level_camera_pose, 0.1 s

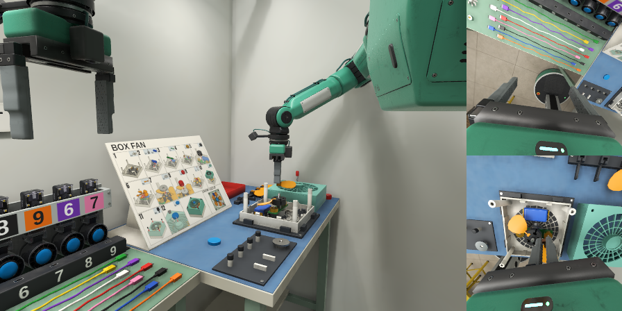R 151 205 949, 0 100 0, 24 0 97, 8. L -204 13 359, 0 100 0, 30 0 96, 110. Base. Camera 336, 0 13 99, 100 -1 0
R538551487500600500524500597008 L449503340500600500530500596110 B500500500

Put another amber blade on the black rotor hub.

R541555480500600500521500598000
